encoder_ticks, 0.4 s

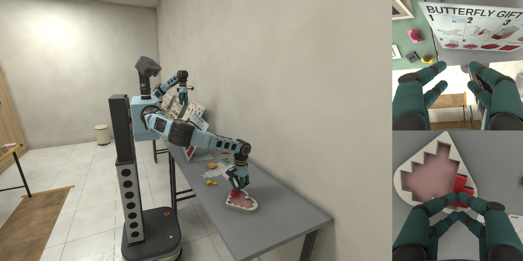R joints 100 75 -121 87 -86 68 80, 459 -471 54, 2 0 -100, -35 94 -1, 0, tips 19 -8 129, 19 7 129, -19 6 130, -19 -4 130. L joints 118 69 -80 119 -61 116 -32, 343 269 363, 0 0 -100, 0 -100 0, 34, tips 19 25 131, 19 -25 131, -19 -25 131, -19 25 131. Torso joints 709. Base. Camera 41 -1141 615, 26 91 -32, 96 -28 0
3190,2899,673,3032,1070,2822,2957,0,19,-8,129,19,7,129,-19,6,130,-19,-4,130,3394,2838,1139,3405,1352,3364,1678,34,19,25,131,19,-25,131,-19,-25,131,-19,25,131,709,0,0,2048

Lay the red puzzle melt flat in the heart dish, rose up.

3170,2884,669,3018,1077,2805,2961,0,19,0,125,19,-7,122,-19,-12,120,-19,15,119,3394,2838,1139,3405,1352,3364,1678,34,19,25,131,19,-25,131,-19,-25,131,-19,25,131,709,0,0,2048
